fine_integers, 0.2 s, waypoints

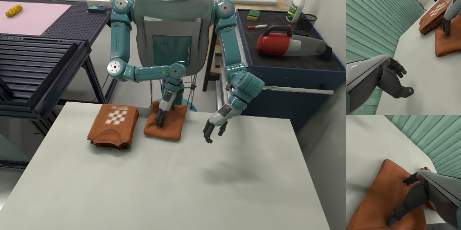R 483 -6 24, -3 -2 -100, 88 -48 -2, 96, tips 15 -13 123, 21 106 124, 4 108 125. L 657 186 132, 21 0 -98, -56 82 -12, 42, tips 15 -18 125, 22 -76 125, 4 -75 125. Base. Camera 1080 39 751, -64 -2 -77, -4 100 1
48321,-649,2390,27015,16001,-531,9600,1468,-1271,12262,2137,10586,12417,429,10789,12540,65663,18604,13212,-8774,28032,-936,4214,1499,-1831,12462,2154,-7563,12496,435,-7526,12509,0,0,0

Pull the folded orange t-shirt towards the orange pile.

47458,-629,2606,27474,15982,-1330,9547,1472,-1267,12263,2128,10564,12467,352,10482,12539,65696,18669,13278,-8681,28075,-967,4204,1498,-1841,12383,2157,-7560,12494,437,-7520,12512,35,20,0
